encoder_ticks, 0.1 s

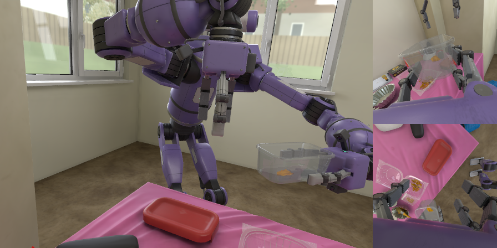R joints 114 72 -60 86 94 -103 -25, 662 -237 243, 1 0 -100, -91 40 -1, 120. L joints 90 47 -60 58 -10 61 -109, 721 -42 149, 0 -100 0, -100 0 -8, 74. Torso joints 318. Camera 1087 -468 356, -91 35 -23, 34 94 8
3346,2870,1362,3026,3119,879,1763,120,3071,2587,1364,2712,1930,2744,812,74,318

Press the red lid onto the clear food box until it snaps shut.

3285,2926,1364,3061,3121,925,1813,120,3069,2584,1364,2708,1930,2747,811,62,320
